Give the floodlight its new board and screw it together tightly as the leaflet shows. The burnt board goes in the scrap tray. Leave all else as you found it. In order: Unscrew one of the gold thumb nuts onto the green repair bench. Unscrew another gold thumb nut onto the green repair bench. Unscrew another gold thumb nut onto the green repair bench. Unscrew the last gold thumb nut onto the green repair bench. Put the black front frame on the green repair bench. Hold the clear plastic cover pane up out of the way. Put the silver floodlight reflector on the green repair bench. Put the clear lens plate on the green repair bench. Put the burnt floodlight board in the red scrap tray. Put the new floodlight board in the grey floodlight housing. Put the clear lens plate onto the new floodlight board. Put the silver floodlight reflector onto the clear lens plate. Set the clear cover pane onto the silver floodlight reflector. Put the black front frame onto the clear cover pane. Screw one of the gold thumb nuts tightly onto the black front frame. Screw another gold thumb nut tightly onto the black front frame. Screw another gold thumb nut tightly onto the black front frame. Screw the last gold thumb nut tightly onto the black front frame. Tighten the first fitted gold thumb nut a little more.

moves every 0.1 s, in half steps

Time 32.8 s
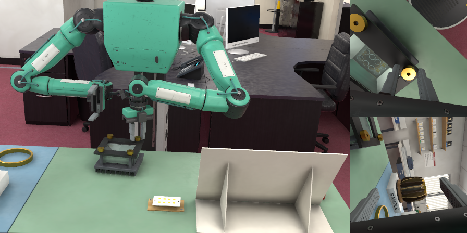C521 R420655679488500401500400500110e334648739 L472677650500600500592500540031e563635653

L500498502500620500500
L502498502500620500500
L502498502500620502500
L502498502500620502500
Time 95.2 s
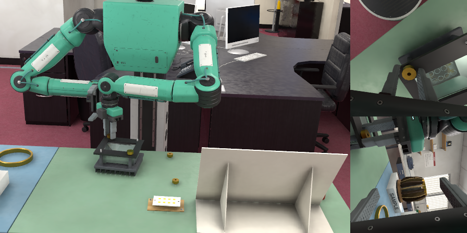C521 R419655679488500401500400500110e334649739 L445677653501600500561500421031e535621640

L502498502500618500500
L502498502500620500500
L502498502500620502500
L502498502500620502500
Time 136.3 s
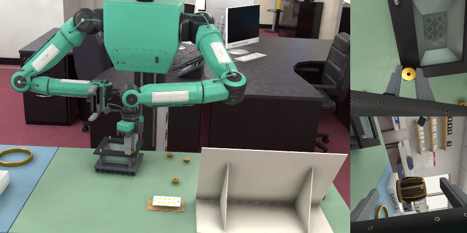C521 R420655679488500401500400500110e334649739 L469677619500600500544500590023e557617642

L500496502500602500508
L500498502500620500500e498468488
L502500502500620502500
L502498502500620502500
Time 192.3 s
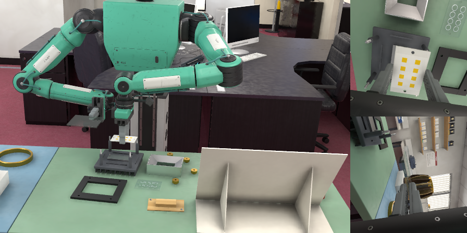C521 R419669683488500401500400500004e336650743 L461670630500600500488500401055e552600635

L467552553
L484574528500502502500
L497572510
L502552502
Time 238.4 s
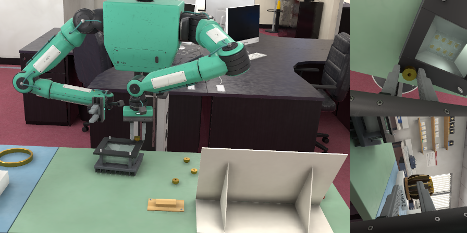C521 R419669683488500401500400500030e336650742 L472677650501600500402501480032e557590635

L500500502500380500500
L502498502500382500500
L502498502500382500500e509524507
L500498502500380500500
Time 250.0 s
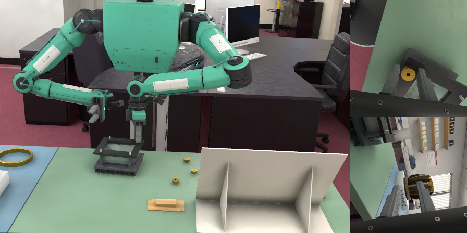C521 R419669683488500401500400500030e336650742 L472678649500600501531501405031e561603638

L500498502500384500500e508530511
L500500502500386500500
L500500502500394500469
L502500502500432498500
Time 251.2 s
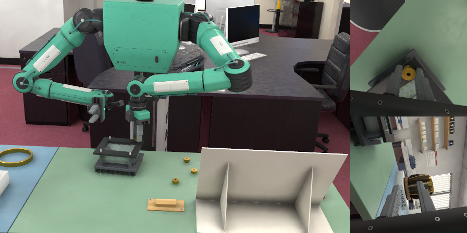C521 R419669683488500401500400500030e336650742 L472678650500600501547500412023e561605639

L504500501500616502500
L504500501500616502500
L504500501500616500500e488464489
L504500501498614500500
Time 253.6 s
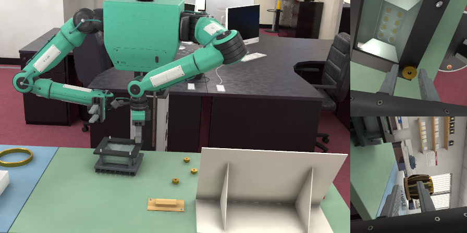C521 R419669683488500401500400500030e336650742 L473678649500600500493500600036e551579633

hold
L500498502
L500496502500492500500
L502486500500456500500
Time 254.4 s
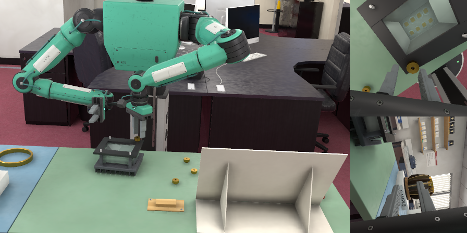C521 R419669683488500401500400500030e336650742 L474671648500600500429500570036e556578634

L537478457500394500500e548498514
Re500500500 L544496454500394500500
L544510454500394500500
L542524456500394498500
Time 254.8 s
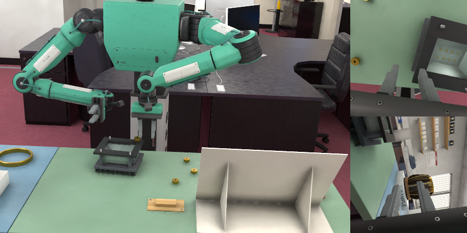C521 R419669683488500401500400500030e336650742 L483670638500600500400500498036e567580638

L540526454500394498500e534524514
L541530456500396500500e532520514
L541530456498396500500
L541530456498394500500
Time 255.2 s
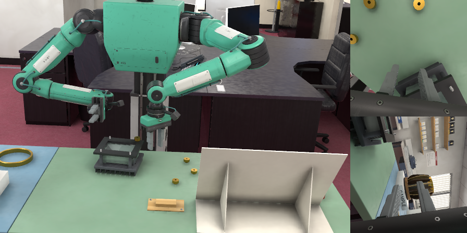C521 R419669683488500401500400500030e336650742 L492677628500600501431501427036e574585641

L541530456500394500500
L541530456500396500500
L541530456500394500500e518522512
L539530456498396500500e513520510
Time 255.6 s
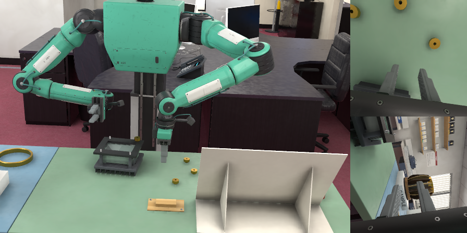C521 R419669683488500401500400500030e336650742 L500683618500600501504501400036e580590644

L539530456498394498500e513520510
L537528459500396500500e509524509
L533526461500394500500e509524509
L525518472500394500500e507518507
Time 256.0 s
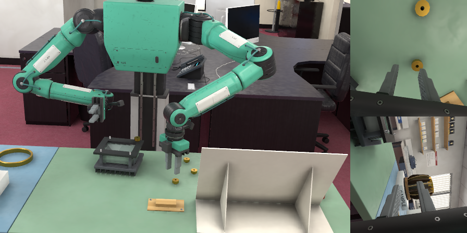C521 R419669683488500401500400500030e336650742 L509690609499600501574501433036e583595646

L518510483500400498500
L509504493500438498500
hold
L500498502498498500500
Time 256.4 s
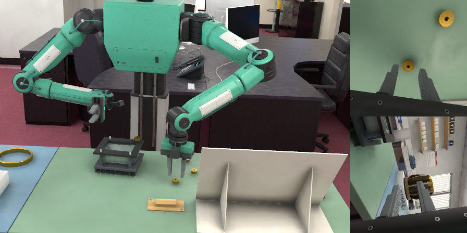C521 R419669683488500401500400500030e336650742 L511692606500600501597500475036e583597647

hold
L500498502
L500500500500498500500
L500514500500484500500
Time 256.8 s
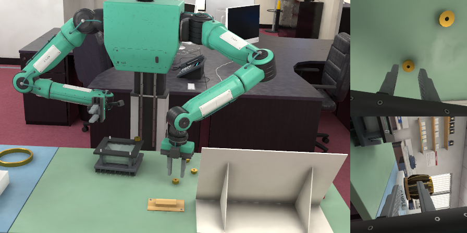C521 R419669683488500401500400500030e336650742 L511692606500600500597500475036e583597647

L498528502500474498500
L499532504500480498500
L501526504
L500512502
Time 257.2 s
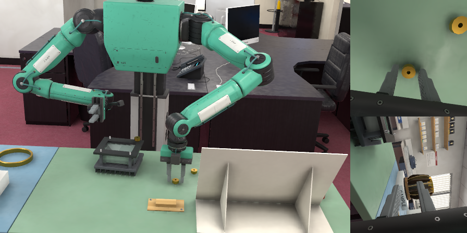C521 R419669683488500401500400500030e336650742 L511698607501600500599499488036e582601647

L500502502
hold
L500498502498500500464
hold
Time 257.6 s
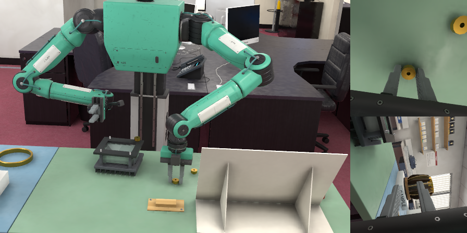C521 R419669683488500401500400500030e336650742 L511699606500600499599500488024e582601647

hold
hold
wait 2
L481482507500480500500
L457462512500460500500
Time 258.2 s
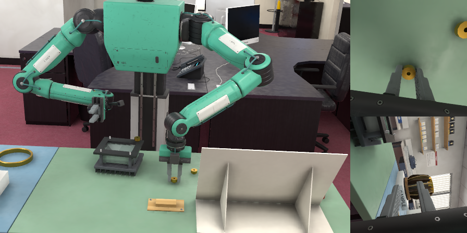C521 R419669683488500401500400500030e336650742 L508696607500600499600500498023e581601647

L438444516500452500500
L428434520502450500500e467480478
L420428521502450500500e456476474
L420428521500452500500
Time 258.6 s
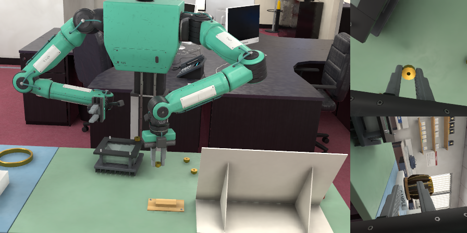C521 R419669683488500401500400500030e336650742 L492682611500600500594500535023e574597642

L422432521500452500500
L420436523500450500500
L412452524500450500500
L402472525500452500500
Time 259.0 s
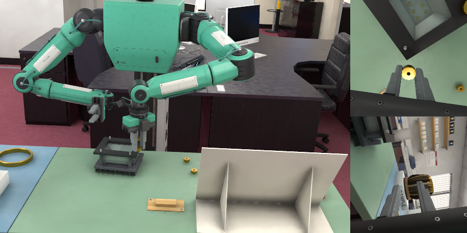C521 R419669683488500401500400500030e336650742 L474671615500600500575500566023e562595637

L399486528500452500500e410506478
L399488528500450502500e409504482
L397488528500450502500
L402490525500452502500
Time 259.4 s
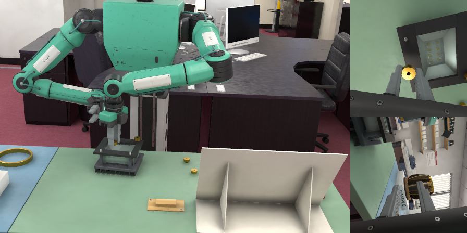C521 R419669683488500401500400500030e336650742 L454669619500600500550500587023e543596633

L422492521500452500500
L446494515500454500500
L473496510498472502500
L495496505498490502500
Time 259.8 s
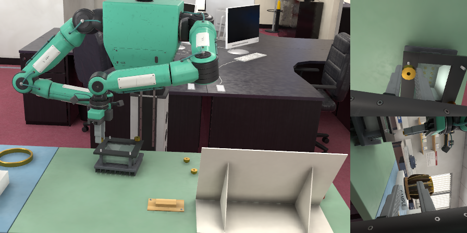C521 R419669683488500401500400500030e336650742 L440668622500600500521501598023e531598633

hold
L504498501
hold
hold
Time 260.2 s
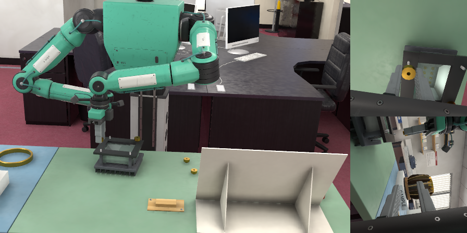C521 R419669683488500401500400500030e336650742 L441668622499600500521501598023e531598633

L504514501
L504530501502500498500
L504534501
L502530500
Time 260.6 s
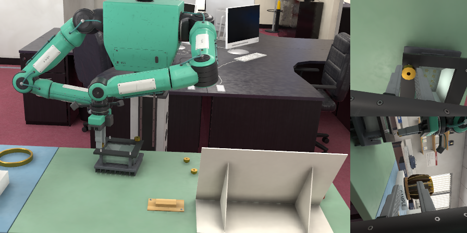C521 R419669683488500401500400500030e336650742 L441674622501600501521499598023e530601633

L502522502
L503514504498508500500
L500512502498550502500
L500504502500594502500
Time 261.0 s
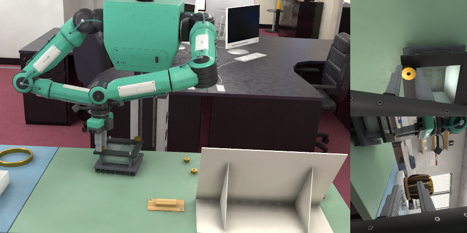C521 R419669683488500401500400500030e336650742 L441677622501600500536500593023e530602634

L500504502500616500500
L500504502500622500500
L500504502500622500500
L500504502500620500500e492484497
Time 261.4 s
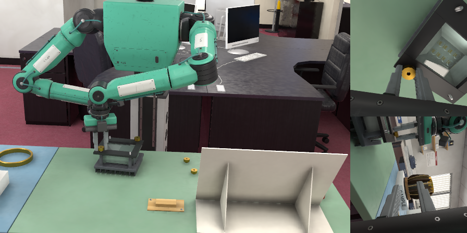C521 R419669683488500401500400500030e336650742 L441677622501600500598500521023e529599633

L500504502500620500500
L500504502500620500500
L502504502500622500500
L502504502500622500500
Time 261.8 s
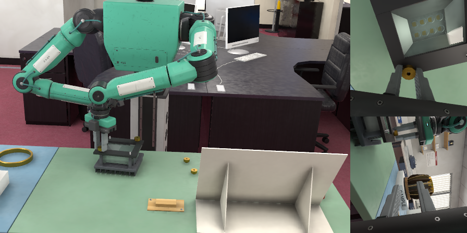C521 R419669683488500401500400500030e336650742 L441677622500600499578499437023e528596632

L502504502500622500500
L502504502500622500500
L502504502500622500500
L502504502500622502500
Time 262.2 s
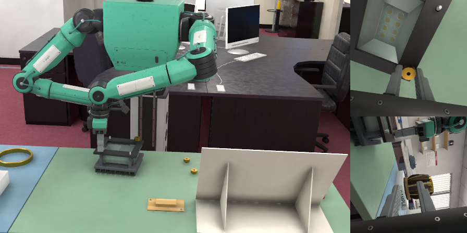C521 R419669683488500401500400500030e336650742 L441677622500600500498500400023e528594632

L502504502500622502500
L502504502500620500500e492492499
L502504502500620500500
L502504500500620500500
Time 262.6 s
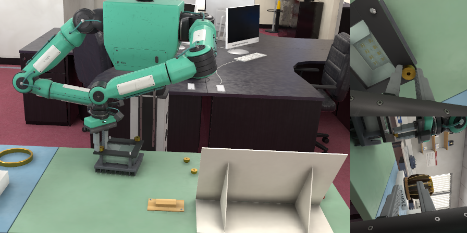C521 R419669683488500401500400500030e336650742 L441677622500600500429500430023e527592632

L502504500500622500500
L502504500500622502500
L502504500500620502500
L502504500500620500500
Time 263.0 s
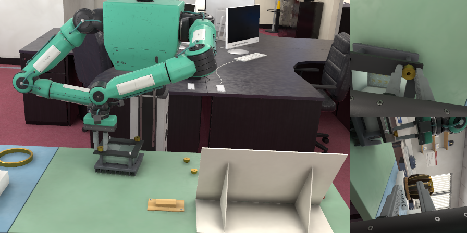C521 R419669683488500401500400500030e336650742 L441677622500600501403500523023e527591632

L502504500498622502500e492494499
L502504500500622502500
L502504500500620500500
L502504500500614500500
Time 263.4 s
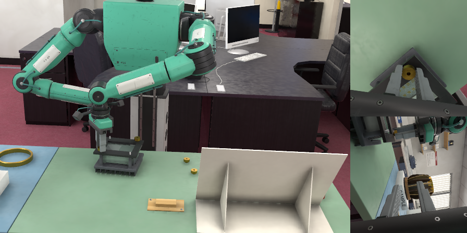C521 R419669683488500401500400500030e336650742 L441677622501600500457500590023e526589632

L502504500500570502500
L502504500500526502500
hold
hold
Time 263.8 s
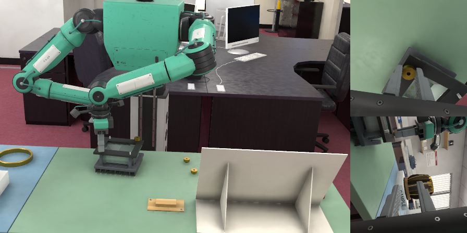C521 R419669683488500401500400500030e336650742 L441677622500600500477500597023e526589632

L502504500500452500510
L500504500500402500508
L500504500500382500500
L502498502500380500500
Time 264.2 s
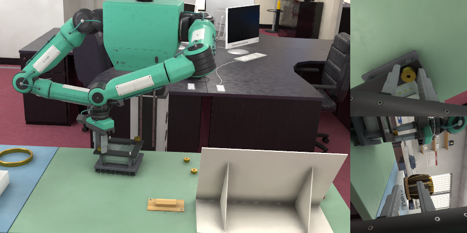C521 R419669683488500401500400500030e336650742 L441678622501600501421500561031e526591632

L504496503500378500500e502500500
L503496504500380500500
L502498502500382500500
L502498502500380500500
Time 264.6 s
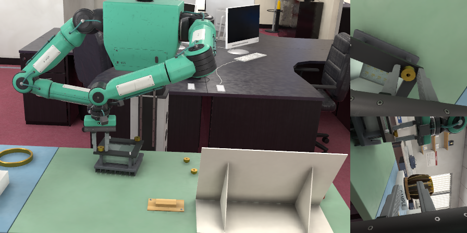C521 R419669683488500401500400500030e336650742 L441678622500600501403500476031e527591632

L502498502500380500500
L502498502498380500500
L502498502498380500500
L500498502500380500500
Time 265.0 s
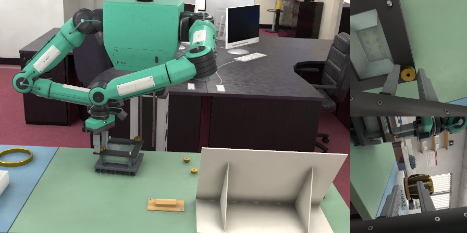C521 R419669683488500401500400500030e336650742 L441677622500600500458500409031e528593632

L502498502500380500500
L502500502500382500500e498502500
L502500502500380500500
L502498502500380500500
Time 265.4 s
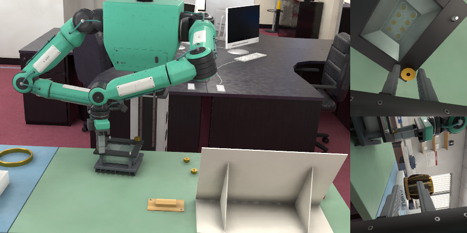C521 R419669683488500401500400500030e336650742 L441678622500600500545500411031e528594632

L502498502500380500500
L502498502500380500500
L502498502500380500500
L502498502500382500500
